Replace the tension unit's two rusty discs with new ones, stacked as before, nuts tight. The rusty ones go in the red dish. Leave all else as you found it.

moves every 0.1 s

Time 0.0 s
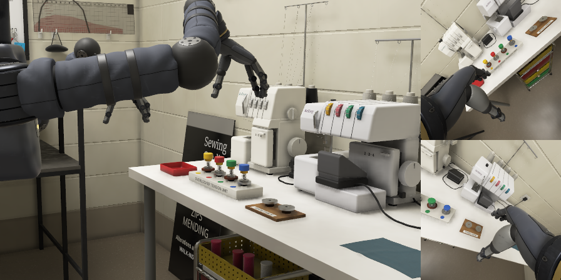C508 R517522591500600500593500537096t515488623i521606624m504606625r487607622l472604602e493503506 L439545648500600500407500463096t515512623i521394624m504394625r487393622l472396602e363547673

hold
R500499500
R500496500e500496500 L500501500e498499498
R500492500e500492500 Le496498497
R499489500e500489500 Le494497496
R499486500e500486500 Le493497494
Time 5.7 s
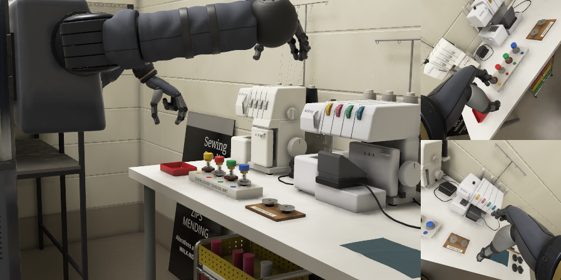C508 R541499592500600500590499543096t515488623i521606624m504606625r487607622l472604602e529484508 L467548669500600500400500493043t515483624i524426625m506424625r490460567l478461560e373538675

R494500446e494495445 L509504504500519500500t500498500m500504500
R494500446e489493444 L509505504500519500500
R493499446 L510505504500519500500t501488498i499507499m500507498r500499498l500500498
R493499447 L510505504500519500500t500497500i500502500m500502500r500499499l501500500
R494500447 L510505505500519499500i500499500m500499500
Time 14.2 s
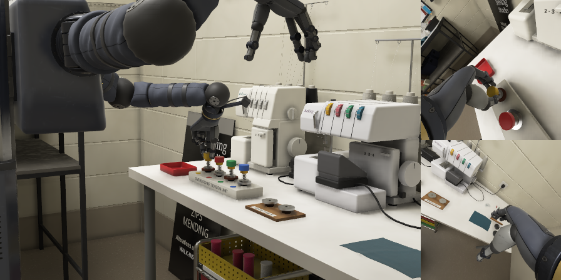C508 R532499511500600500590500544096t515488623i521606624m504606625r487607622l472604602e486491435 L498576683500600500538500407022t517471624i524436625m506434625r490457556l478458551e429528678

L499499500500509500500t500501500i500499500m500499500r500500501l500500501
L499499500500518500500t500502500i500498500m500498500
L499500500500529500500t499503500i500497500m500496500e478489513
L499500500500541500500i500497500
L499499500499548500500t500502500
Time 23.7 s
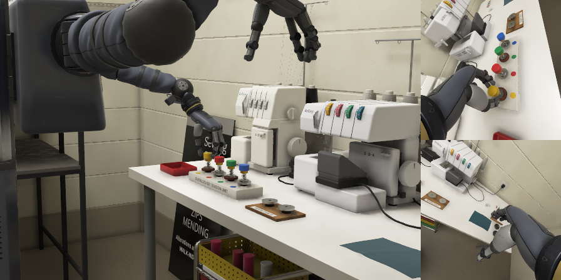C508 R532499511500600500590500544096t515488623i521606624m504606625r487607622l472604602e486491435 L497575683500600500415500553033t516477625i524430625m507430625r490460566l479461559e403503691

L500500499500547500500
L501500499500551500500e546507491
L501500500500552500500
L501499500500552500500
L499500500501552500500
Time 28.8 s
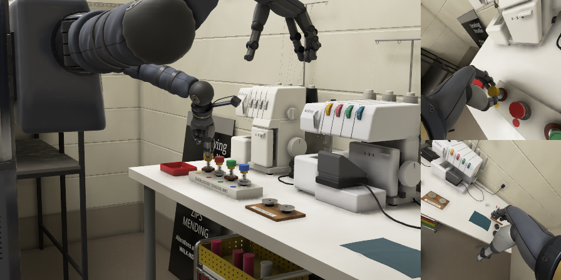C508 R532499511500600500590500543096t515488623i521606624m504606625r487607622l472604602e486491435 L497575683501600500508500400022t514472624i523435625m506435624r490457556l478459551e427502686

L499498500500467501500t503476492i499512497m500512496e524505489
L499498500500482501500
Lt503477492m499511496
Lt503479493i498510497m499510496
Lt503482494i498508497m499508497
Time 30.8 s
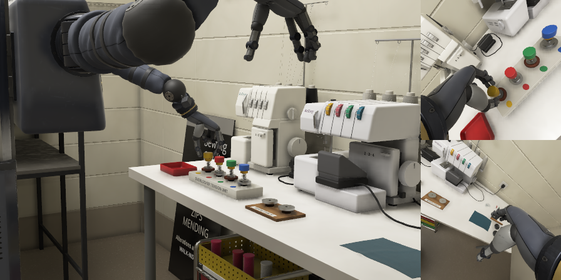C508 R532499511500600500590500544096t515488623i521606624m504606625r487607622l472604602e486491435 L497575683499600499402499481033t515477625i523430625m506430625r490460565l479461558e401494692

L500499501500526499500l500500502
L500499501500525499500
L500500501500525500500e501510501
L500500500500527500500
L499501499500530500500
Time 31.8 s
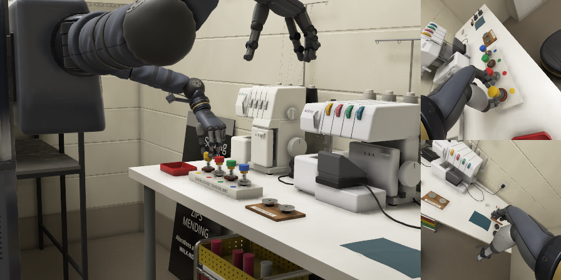C508 R532499511500600500590500544096t515488623i521606624m504606625r487607622l472604602e486491435 L497575683500600500441500581033t515477625i523430625m506430625r490460566l479461560e415503690

L500500499500552500500
L499501499501552500500e553504481
L500500500501552500500
L500499501501552500500
L500500501501552501500
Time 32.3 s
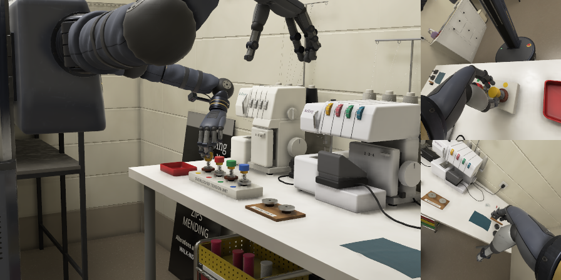C508 R532499511500600500590500544096t515488623i521606624m504606625r487607622l472604602e486491435 L497575683501600499541501591033t515477625i523430625m506430625r490460566l479461560e440506680

L499500501502552501500e532494479
L500500501502547501500
L500499501502538500500
L499500501501525500500
hold
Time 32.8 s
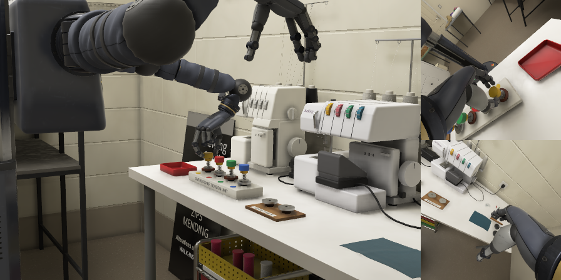C508 R532499511500600500590500543096t515488623i521606624m504606625r487607622l472604602e486491435 L497575683501600500591500541033t515477625i523430625m506430625r490460566l479461560e450503673

hold
hold
Lt500498500
L500500500500500500500t500494500i500504500m500505500
hold
Lt500499500i500504500m500505500
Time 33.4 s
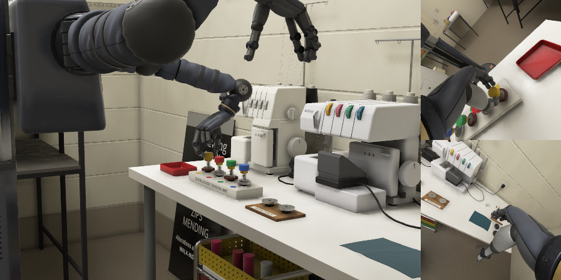C508 R532499511500600500590500544096t515488623i521606624m504606625r487607622l472604602e486491435 L497575683500600500593500537029t515475625i523432625m506432625r490460566l479461560e450503673

Lt500494499i500501500m500501500
Lt501484496i499505499m500504498r500500497l500499498
Lt502475492i499509497m500508496l501500497
L499500500500492500500t502475492m500508496r500500497l501499497
L499499500500480500500i499510497m500509497r500500497l501499497
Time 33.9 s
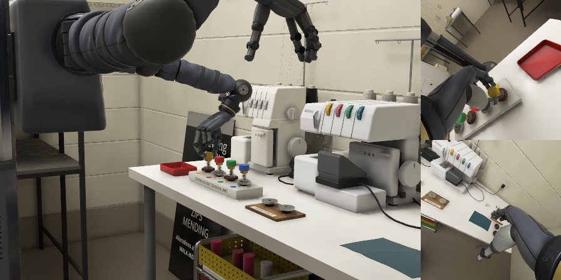C508 R532499511500600500590500543096t515488623i521606624m504606625r487607622l472604602e486491435 L497575683500600500591500541022t515472624i524435625m506435624r490460563l479461557e450504673

L499498500500466500500i499509498r500500497
L499498499500455500500t503478493r500500497l500500498e484502512
L499499499500449500500t503479494i499508498r500500497l500500498
L499498500500447500500t503481494i499506498m499507497l500500498
L499498500499447500500t503484495i499505498m500505498r500499497l500499498e457498525
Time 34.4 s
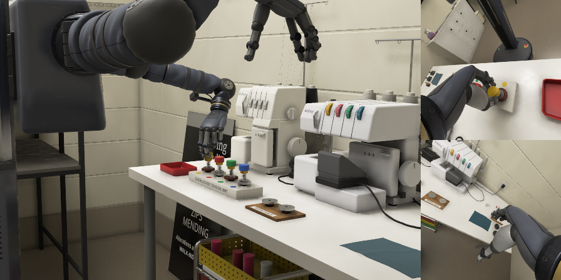C508 R532499511500600500590500544096t515488623i521606624m504606625r487607622l472604602e486491435 L497575683500600501525499597022t514472624i524436625m506435625r490460559l479460553e439506680

L499499500499447499500t503486497i499504499m500504499l500499498
L499498499500447499500t503487497i499504499
L499498499500447500500t503486496m500506498r499499499l500499499e445492518
L499499499499447500500i499505499
L499499499499447499500t503487497r500499499e453487510
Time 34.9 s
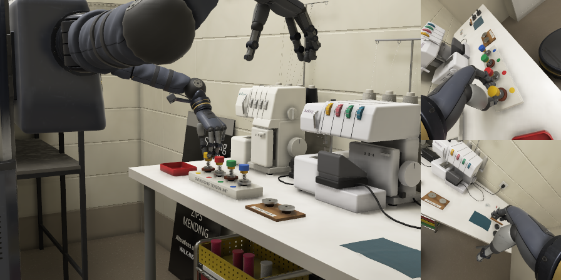C508 R532499511500600500590500544096t515488623i521606624m504606625r487607622l472604602e486491435 L497575683499600500435499576023t515472624i524435625m506434625r490458556l478458551e413502690

L499498499500453499500r500499499
L499498499500461499500e478483504
L500499499500467499500
L500499499500470499500
L499498499500472500500t502488497
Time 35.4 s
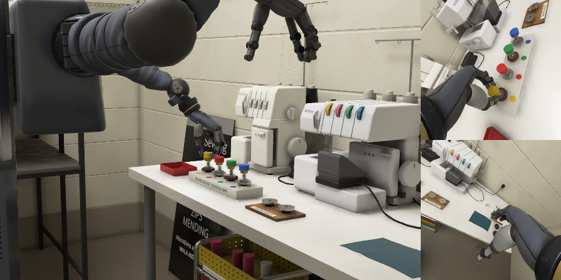C508 R532499511500600500590500544096t515488623i521606624m504606625r487607622l472604602e486492435 L497575683500600500402500519023t515472624i524434625m507434625r490457556l478458551e402494692

L499499499500474500500t502489497m499506498e495495501
L500499499500475500500m499506498
L500499499500474500500t502490497
L500499499500470500500
L500499499500466500500
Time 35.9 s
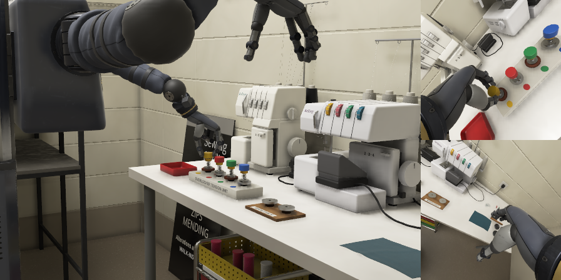C508 R532499511500600500590500543096t515488623i521606624m504606625r487607622l472604602e486491435 L497575683500600500405499469023t515472624i524434625m506434625r490457556l478458551e401494692

L500499500500462500500t502488497i499507498m500507498
L500499500500456500500t502486497e524504498
L500498500500450500500t502485496i499508498
L500498500501448500500
L500499500501447500500t501487496i499507498e546507489
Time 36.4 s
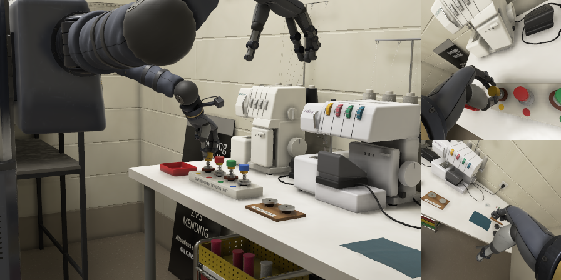C508 R532499511500600500590500544096t515488623i521606624m504606625r487607622l472604602e486491435 L497575683501600500462500408022t516472624i524435625m506435625r490457556l478458551e414498690

L500499500500447501500t501488497i499506498m500505498
L500498500500449501500t501489497i499505498
L500498500500457501500t501489498i499504499m500504499
L500498500500468500500e524504489
L499498500500483500500t501487497i499505499
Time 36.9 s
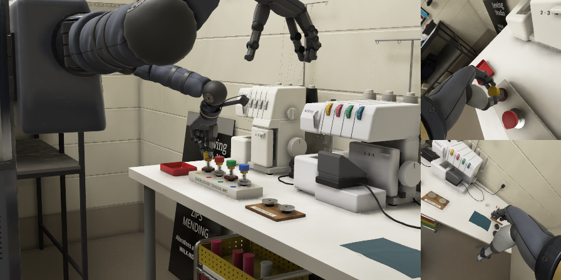C508 R532499511500600500590500544096t515488623i521606624m504606625r487607622l472604602e486491435 L497575683500600500536500407023t516472625i524434625m506434625r490457556l478458551e433503684

L499499500500494500500t501488496m500505498
L499499500t501491498i499504499m500503499
Lt501493498i499503499m500502499
L499499500500501500500t501495499i499502499
L499499500500504500500t500498500i500501500m500501500
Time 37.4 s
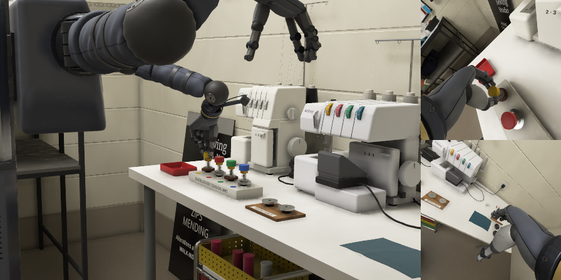C508 R532499511500600500590500544096t515488623i521606624m504606625r487607622l472604602e486491435 L497575683500600500538500407024t516473625i523434625m506435625r490457556l478458551e434503683

L499499500500508500500t500501500i500499500m500499500
L500499500500517500500t500502500i500498500m500498500
L500499500500528500500t499503500i500497500m500496500
L499500500500540500500t499503500i500496500m500496500
L499500500500548500500i500498500r500501502l500501501e462490514
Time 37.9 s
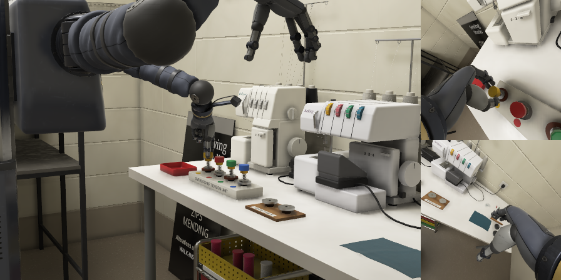C508 R532499511500600500590500544096t515488623i521606624m504606625r487607622l472604602e486491435 L497575683500600500488500401032t516477625i524430625m506430625r490457556l478458551e426501687

L499500500500551500500i500499500r500501504l500502503
L500500500500551500500l501502506
L500500500499551500500r500501506l500501504e459491508
L500500500499550499500l500500502
L500500500499544499500r500501505l500500502
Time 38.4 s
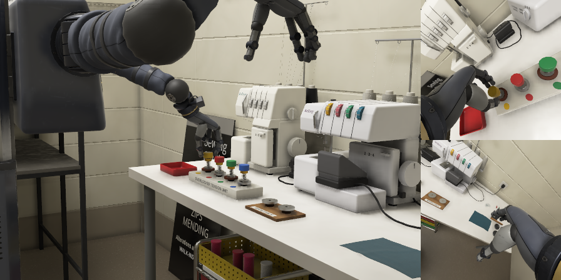C508 R532499511500600500590500544096t515488623i521606624m504606625r487607622l472604602e486491435 L497575683499600500413499450033t515477625i524429625m506429625r490460563l478460556e405496692

Re500500500 L499500500499538499500r500500502e486489501
L500499500499534499500r500500502
L501499501500529499500l501500501
L500500501501526500500
L500500501501525500500l500500501e501503500
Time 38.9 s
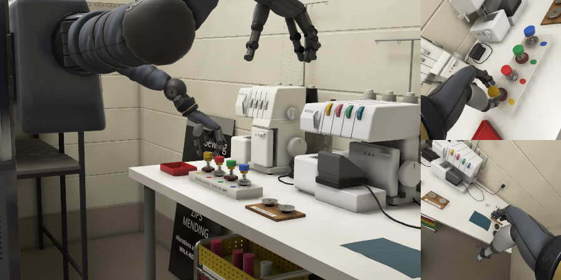C508 R532499511500600500590500543096t515488623i521606624m504606625r487607622l472604602e486491435 L497575683500600500400500505033t515478625i524429625m506429625r490460566l479460558e401491692

L500500501500525500500
L500501500500527500500l500501501
L500500499500529500500
L500500499499530500500
L500499500499536500500
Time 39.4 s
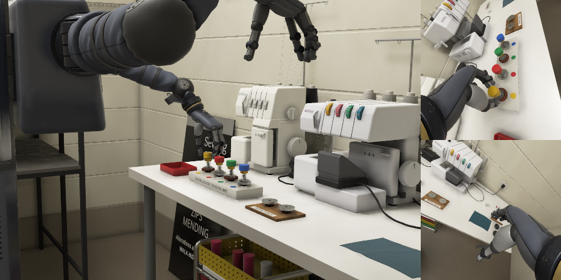C508 R532499511500600500590500544096t515488623i521606624m504606625r487607622l472604602e486491435 L497575683500600500416500554033t515478625i524429625m506429625r490460566l478461560e404498692

L500500500500544500500
L501500499500550500500e539511491
L501500499500552500500
L500500499500552500500e551506484
L499501500501552500500
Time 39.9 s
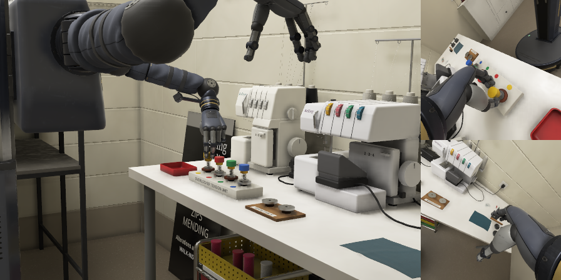C508 R532499511500600500590500543096t515488623i521606624m504606625r487607622l472604602e485491435 L497575683500600499493501600033t515478625i524429625m506429625r490460566l478461560e425504687

L500499501501552500500
L500500501501552501500e546500474
L500500500501552501500
L500499501501552500500
L500499501502547500500e521494486
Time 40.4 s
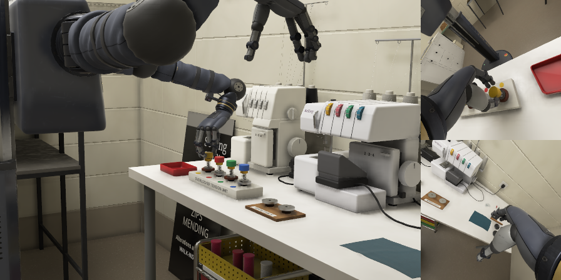C508 R532499511500600500590500544096t515488623i521606624m504606625r487607622l472604602e486491435 L497575683501600499577500564033t515478625i524429625m506429625r490460566l478461560e447505675

L500500502502539500500
L499500501501526501500
L499500501501512501500
L500500501
hold
hold
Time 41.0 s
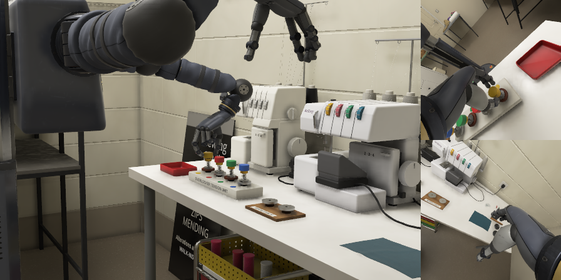C508 R532499511500600500590500544096t515488623i521606624m504606625r487607622l472604602e486491435 L497575683500600500593500536033t515478625i524429625m506429625r490460566l478461560e451503673

Lt500493499i500505500m500505500
hold
Li500505500m500505500
Lt501490498i500503499m500503499r500500499l501500499
Lt502479493i499508497m500507496r500500497l501500497
Lt503472490i498511496m500510495
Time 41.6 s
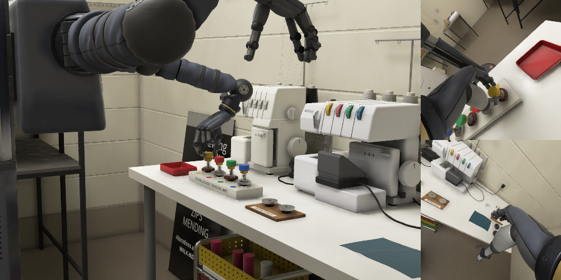C508 R532499511500600500590500543096t515488623i521606624m504606625r487607622l472604602e486491435 L497575683500600500593500537023t515473624i524435625m506435625r490460565l479461558e451503673

L499499500500493500500t502474491r500500497l501500497
L499498500500481500500t502472490i498513496m500511496r500500497l501499497
L499498499500467500500t503473490r500500497e492501505
L499498499500456499500t503474491i499511497r500500497l500500498
L499498499500450499500t503477492i499509497m499509497r500500497l500500498
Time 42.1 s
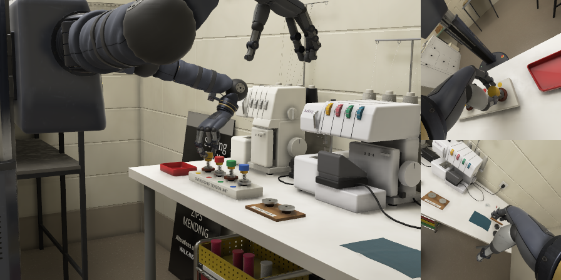C508 R532499511500600500590500544096t515488623i521606624m504606625r487607622l472604602e486491435 L497575683500600501569499573022t515472624i524435625m507435624r490460560l479460554e447504675

L499498499499447500500t503479494i499508498m499508498l500500498
L499498500499447500500t502482495i499507498m500507498r500499498l500499498e459499525
L499498499499447499500t502484495i499506498m500506498
L499498499500447499500t502486496i499505499m500505498r499499499l500499499e446492523
L499498499499447500500t502487497i499504499r499499499l500499499
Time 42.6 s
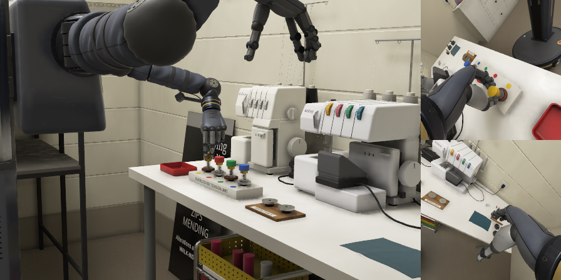C508 R532499511500600500590500544096t515488623i521606624m504606625r487607622l472604602e486491435 L497575683500600501489499599022t514472624i524435625m506435625r491459557l479460552e424504687

L499498499499447500500t503487497
L500499499500447499500t503486496i499506498r500499499e452488510
Re501501501 L500498499500452499500r500498499
L500498499500461499500e477483504
L500499499500468499500t503484495i498507498m500507497
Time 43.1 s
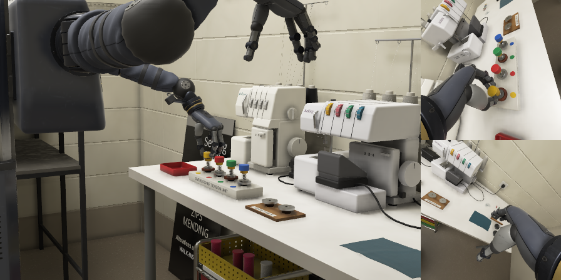C508 R532499511500600500590500543096t515488623i521606624m504606625r487607622l472604602e486491435 L497575683499600501411499546022t515472624i524435625m506434625r490457556l478459551e404497692

L500498499500471499500t503481494i498509498m500508497
L500498499500473499500t503480494m500508497
L500498499499474500500t503480493i499510497m500509497
L500498499499475500500t503480494
L501498499500475500500t503482494i499509497
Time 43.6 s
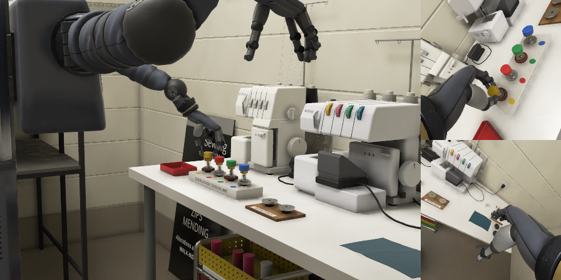C508 R532499511500600500590500544096t515488623i521606624m504606625r487607622l472604602e486491435 L497575683500600500400500503022t515471624i524435625m506434625r490457556l478459551e401491692

L500498499500471500500
L500498499500467500500t503483495i498507498m499508498
L501498500500464500500
L501498500501458500500t502484495
L501498500501451500500m500507497
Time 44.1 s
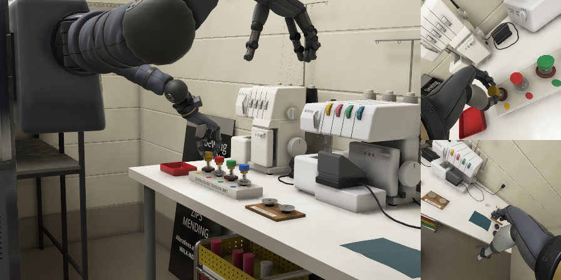C508 R532499511500600500590500544096t515488623i521606624m504606625r487607622l472604602e486491435 L497575683500600500420500440022t516471624i523434625m506435625r490457556l478459551e406495692

L501498500500448500500t501484496e541505493
L500498501500447500500
L500498501500447501500
L500498500500447501500t502484495i499507498m500506498e544507485
L500498500500454501500t502485495i499506498m500505498
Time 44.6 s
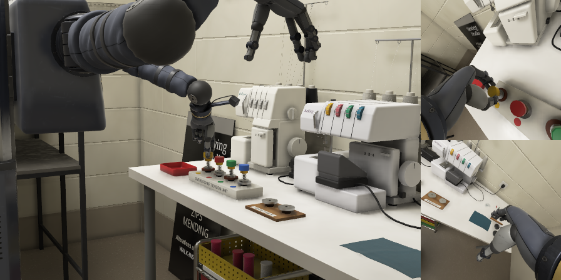C508 R532499511500600500590500543096t515488623i521606624m504606625r487607622l472604602e486491435 L497575683501600499503499400022t515472624i523435625m506435625r490457556l478459551e427499687

L499498500500463501500t502486496
L499498500500477501500t503485496
Lt503482495i499507498m500507498
L499498500500498501500t502483495
Lt502482494i499508498
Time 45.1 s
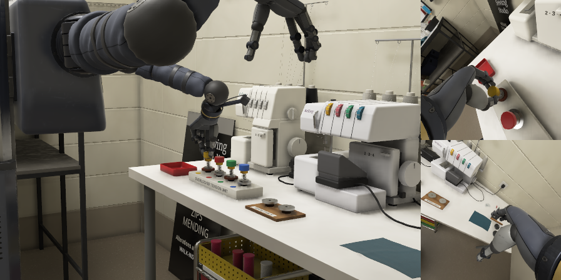C508 R532499511500600500590500544096t515488623i521606624m504606625r487607622l472604602e486492435 L497575683500600500538500408022t516472624i523435625m506435625r490457556l478459551e434502683

Lt502484495i499507498m500506498
L499498500500502500500t501493498i500503499m500503499
L499498500500506500500t500501500i500499500m500499500
L499498500500515500500t500502500i500498500m500498500
L500499500500525500500t500503500i500497500m500497500
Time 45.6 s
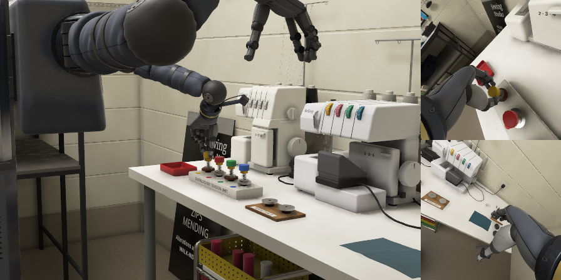C508 R532499511500600500590500544096t515488623i521606624m504606625r487607622l472604602e486492435 L497575683500600500528500404026t516474624i524433625m506433625r490457556l478459551e432501684

L499500500500536500500i500497500m500497500e475491511
L499500500500545500500t500502500
L499500500499550500500t500502500r500500503l501502502
L499500500499551500500m500499500r500500504l500502505e458493511
L500500500500552499500r500504505
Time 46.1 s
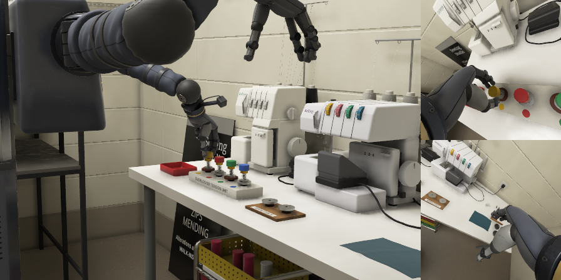C508 R532499511500600500590500544096t515488623i521606624m504606625r487607622l472604602e486491435 L497575683499600500457499410032t516477624i524430625m506430625r490457558l479460552e414497690

L500500500500551499500r500502505
L500500500500546499500r500500503l500499503e472493504
Re500501500 L500500500499539500500t499500500i500499500r500499503e485487501
L500500500499535500500r500500502l501500502
L500500501499531500500r500501503
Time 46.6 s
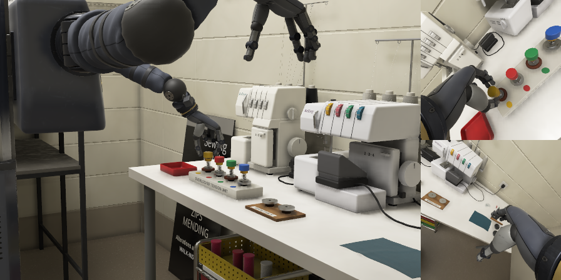C508 R532499511500600500590500543096t515488623i521606624m504606625r487607622l472604602e486491435 L497575683499600500404499472033t515477624i524429625m506429625r490459564l478460557e402492692

L500500501500527499500r500501501l500500501
L500499501500525499500r500501501l500500501
L500500501500524500500e499510501
L500500500500526500500
L499501500500530500500l501501501
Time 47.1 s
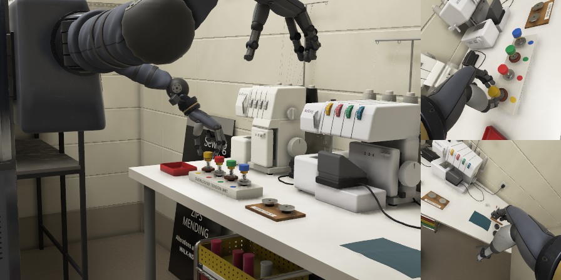C508 R532499511500600500590500544096t515488623i521606624m504606625r487607622l472604602e486491435 L497575683500600500402500520033t515477624i524429625m506429625r490460566l478460559e402494692

L500500499500532500500
L500500499500536500500
L500500500500544500500
L501500500500550500500
L501500499500552499500
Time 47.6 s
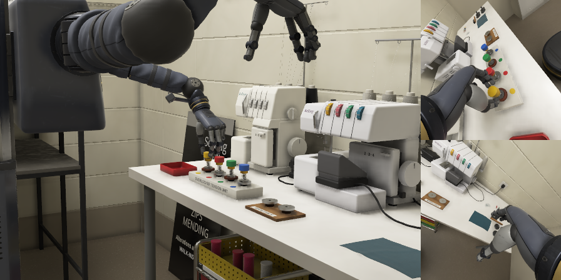C508 R532499511500600500590500543096t515488623i521606624m504606625r487607622l472604602e486491435 L497575683500600500446500584033t515477624i524429625m506429625r490460566l479461560e414503690

L500500499500552500500e551507485
L500500500500552500500
L500499501501552500500
L500500500501552501500e547500474
L500500500502552501500
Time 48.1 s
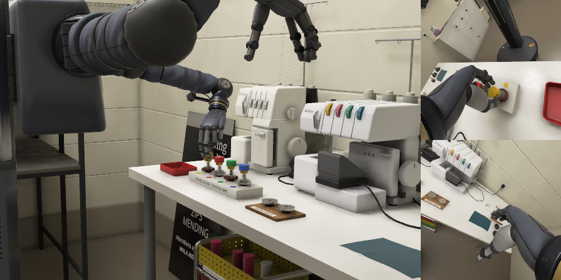C508 R532499511500600500590500544096t515488623i521606624m504606625r487607622l472604602e486492435 L497575683501600499538501593033t515477624i524429625m506429625r490460566l479461560e440506680

L500499501502552500500
L499499502502548500500e522492485
L499499502502540501500
L500499501501528501500
L500500500501513500500
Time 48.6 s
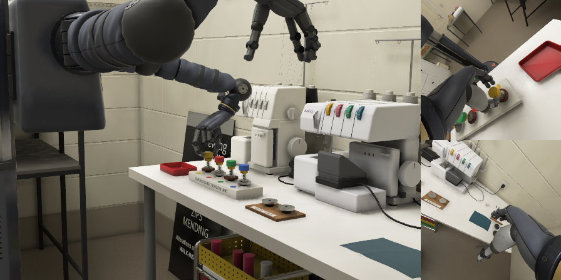C508 R532499511500600500590500543096t515488623i521606624m504606625r487607622l472604602e485491435 L497575683500600499592500539033t515477624i524429625m506429625r490460566l479461560e450503673

hold
L500500501500500500500
L500500501
hold
hold
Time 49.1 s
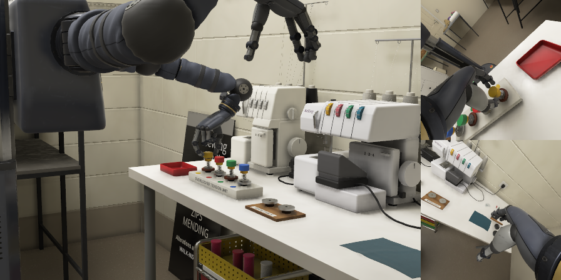C508 R532499511500600500590500543096t515488623i521606624m504606625r487607622l472604602e486491435 L497575683500600499593500537033t515477624i524429625m506429625r490460566l479461560e450503673

Lt500495500i500504500m500505500
hold
Lt500495500i500504500m500505500
Lt501497500i500501500m500501500
Lt502483495i499506498m500507497r500499498l500499498
Lt503470489i498513496m500513494r500500497l500500497
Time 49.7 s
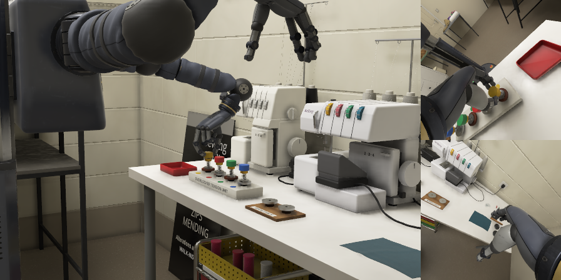C508 R532499511500600500590500544096t515488623i521606624m504606625r487607622l472604602e486491435 L497575683500600500593500537023t515473624i523434625m506435625r490460565l479461559e450503673

L499500500500494500500t503467486i498514495m499515493r500500497l501500497
L499500500500482500500t503469488i498515496m499515494r500500497l501500497
L499499500500468500500t503471489i498514496r500500497
L498499499500456500500t503473490i498513496m500513495r500500497l500500498e485503512
L499500499500450500500t503477492i499510497m500510496r500500497l500500498
